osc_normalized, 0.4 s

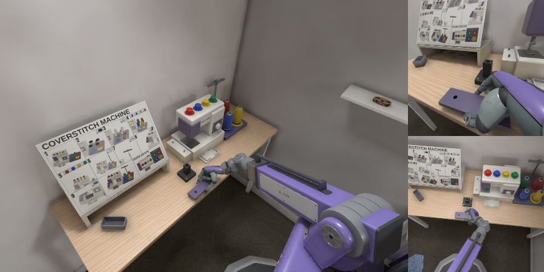R 567 -83 28, 2 65 -76, 100 -2 0, 21, tips 15 17 122, 14 75 123, 7 32 73, -8 28 67, -16 30 58. Base. Camera 233 463 921, 41 -63 -66, -79 -61 8

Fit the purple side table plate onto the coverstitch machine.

[0.086, -0.083, 0.289, -0.001, -0.026, -0.173, 0.85, 0.000, 0.000, 0.000, 0.000, 0.000, 0.000, 0.000, 0.000, 0.000, 0.000, 0.000, 0.000, -0.002, 0.006, -0.007, 0.000, 0.000, 0.000]
